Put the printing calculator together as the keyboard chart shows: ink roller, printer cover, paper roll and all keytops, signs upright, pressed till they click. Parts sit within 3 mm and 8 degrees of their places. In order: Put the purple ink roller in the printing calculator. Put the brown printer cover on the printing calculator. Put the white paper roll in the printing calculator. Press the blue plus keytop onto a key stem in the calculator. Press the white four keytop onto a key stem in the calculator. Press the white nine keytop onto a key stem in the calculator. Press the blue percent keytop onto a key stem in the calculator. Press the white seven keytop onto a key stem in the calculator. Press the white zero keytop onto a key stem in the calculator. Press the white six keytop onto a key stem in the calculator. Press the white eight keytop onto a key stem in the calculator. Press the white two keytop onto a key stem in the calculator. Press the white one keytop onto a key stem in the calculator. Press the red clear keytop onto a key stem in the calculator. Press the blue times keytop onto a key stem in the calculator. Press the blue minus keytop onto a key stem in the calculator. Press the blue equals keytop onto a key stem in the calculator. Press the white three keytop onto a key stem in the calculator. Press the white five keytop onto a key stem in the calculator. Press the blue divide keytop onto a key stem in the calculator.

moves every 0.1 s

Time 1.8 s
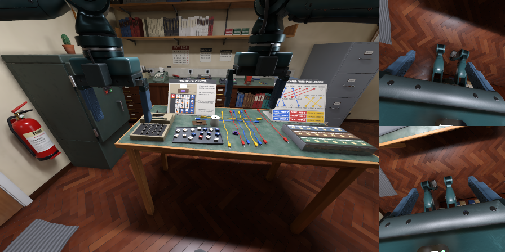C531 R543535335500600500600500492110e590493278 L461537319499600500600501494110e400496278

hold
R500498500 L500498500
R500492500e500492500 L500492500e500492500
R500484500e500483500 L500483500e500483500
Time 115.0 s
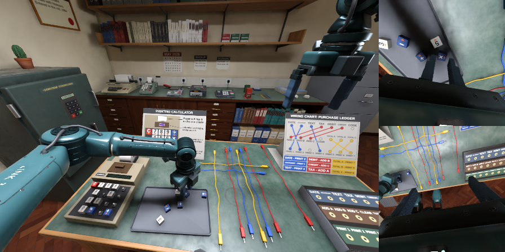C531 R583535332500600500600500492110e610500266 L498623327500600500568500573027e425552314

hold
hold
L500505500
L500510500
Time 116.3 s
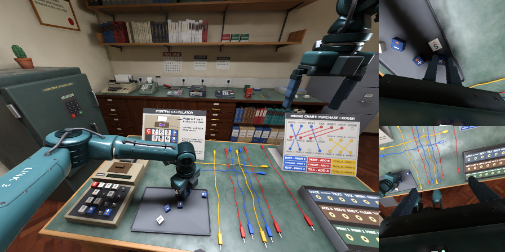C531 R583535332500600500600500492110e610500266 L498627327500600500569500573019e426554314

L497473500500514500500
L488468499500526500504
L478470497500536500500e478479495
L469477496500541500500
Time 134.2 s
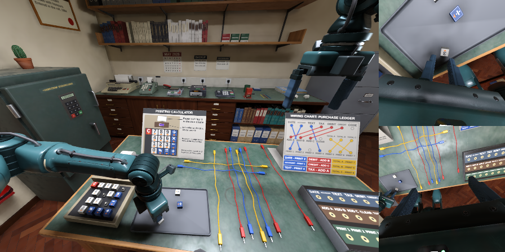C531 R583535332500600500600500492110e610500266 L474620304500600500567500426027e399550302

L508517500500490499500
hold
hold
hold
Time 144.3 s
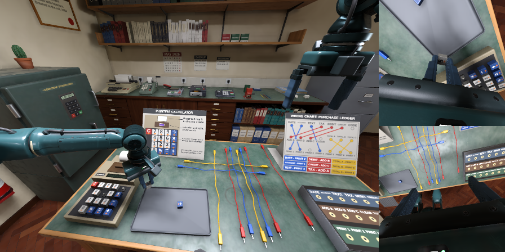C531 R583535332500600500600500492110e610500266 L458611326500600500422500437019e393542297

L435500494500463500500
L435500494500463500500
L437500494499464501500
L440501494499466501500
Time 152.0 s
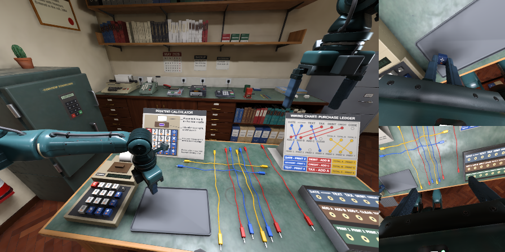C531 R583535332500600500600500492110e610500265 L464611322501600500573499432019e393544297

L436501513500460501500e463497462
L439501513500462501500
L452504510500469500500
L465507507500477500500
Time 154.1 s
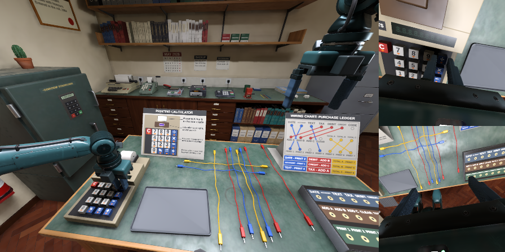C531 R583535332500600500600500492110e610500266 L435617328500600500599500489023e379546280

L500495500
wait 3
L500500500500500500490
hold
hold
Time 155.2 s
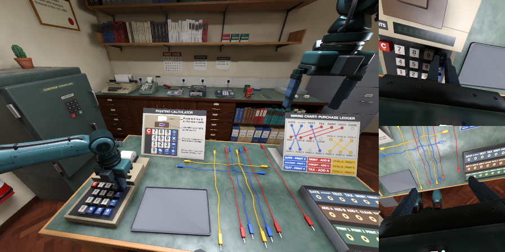C531 R583535332500600500600500492110e610500266 L435616328500600500599500489013e378546280

L500504500
L500507500
L500508500
L500508500
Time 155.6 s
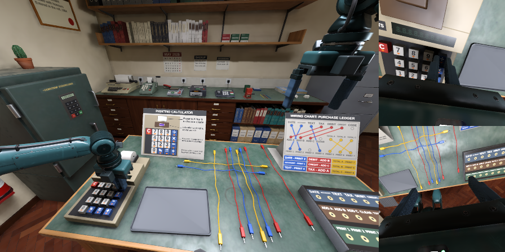C531 R583535332500600500600500492110e610500266 L435617328500600501599500489013e378546281

hold
L500508500
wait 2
L500503500
L500498500500500500514
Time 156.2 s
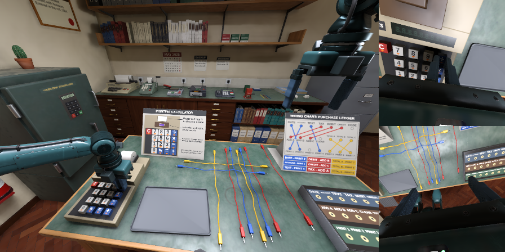C531 R583535332500600500600500492110e610500266 L435617328500600500599500489013e379546281

L500492500
L500485499
L500475499
L498467499500500499540e497486494
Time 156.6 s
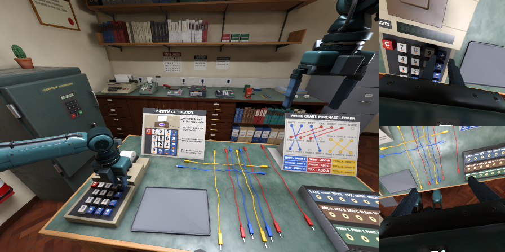C531 R583535332500600500600500492110e610500266 L435611328499600500599501489027e378545280

L493458497499500499540e495486491
L486453492499500500540e492489485
L476458486500500500540e487493474
L469469482500500500540
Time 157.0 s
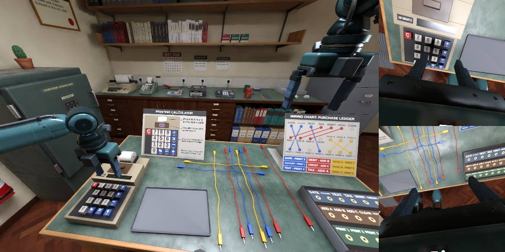C531 R583536332500600500600500492110e610500265 L429594325500600500599500489063e374540273

L469482483500500500540
L475493486499500501538
L486498492
L495500497
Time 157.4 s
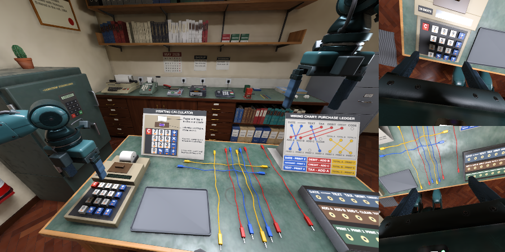C531 R583535332500600500600500492110e610500266 L419589319500600500599500489104e370541262

L499500500500500500500
hold
hold
hold
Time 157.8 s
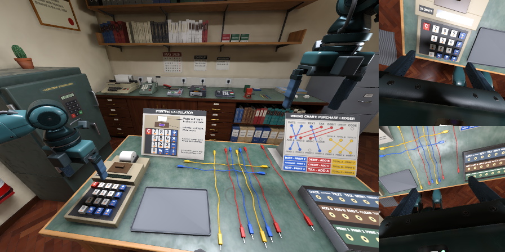C531 R583535332500600500600500492110e610500266 L419589319500600500599500489110e370541262

hold
hold
hold
hold
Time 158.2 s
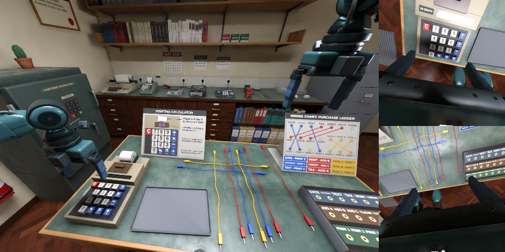C531 R583535332500600500600500492110e610500266 L419589319500600500599500489110e370541262

hold
hold
hold
hold
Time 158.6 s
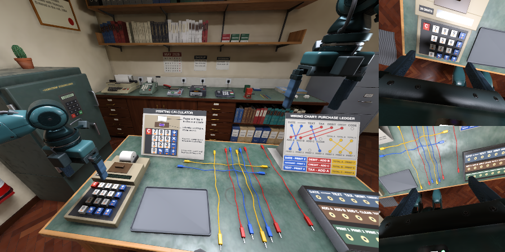C531 R583535332500600500600500492110e610500266 L419589319500600500599500489110e370541262

done
